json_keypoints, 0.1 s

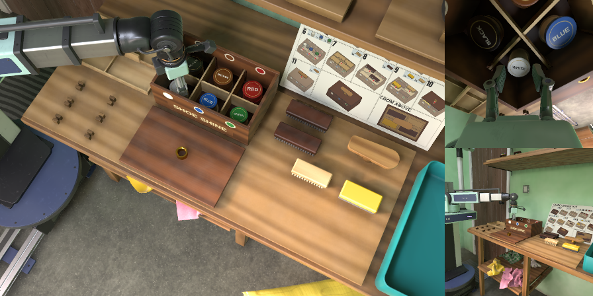R 577 319 87, 0 1 -100, 75 -66 0, 50. Base. Camera 988 -167 1236, -18 31 -93, 89 46 -2
{"arm": {"points": [576.3, 318.2, 207.1, 550.5, 342.2, 87.2, 603.1, 296.4, 87.0]}, "base": [0.0, 0.0, 0.000]}

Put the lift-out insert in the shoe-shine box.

{"arm": {"points": [574.1, 318.2, 263.1, 548.5, 342.4, 143.2, 600.6, 296.2, 143.0]}}
